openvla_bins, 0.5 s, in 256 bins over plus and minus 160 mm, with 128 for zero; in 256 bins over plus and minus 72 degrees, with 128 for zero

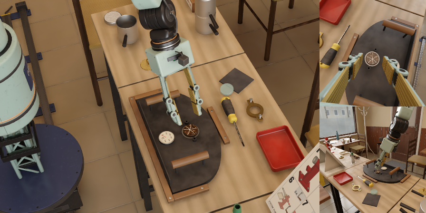R 86 19 1698, 27 86 44, -86 42 -28, 62. Camera 1411, -6 -64 -76

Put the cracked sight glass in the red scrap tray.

134 148 139 128 128 128 90
